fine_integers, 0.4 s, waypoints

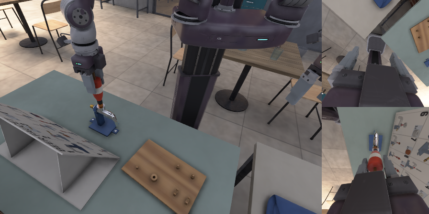R 212 -525 226, 0 0 -100, 93 -36 0, 46. L 406 83 309, 0 0 -100, 0 -100 0, 94. Base. Camera 689 -393 583, -70 15 -70, 14 99 7
21165,-52523,22585,-25841,-17805,24,4575,40576,8334,30931,-31404,-1,32,9400,0,0,0

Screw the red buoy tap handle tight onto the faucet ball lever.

21200,-52565,22571,-25829,-17797,28,0,40578,8341,30931,-31412,-1,46,9400,-24,1,0
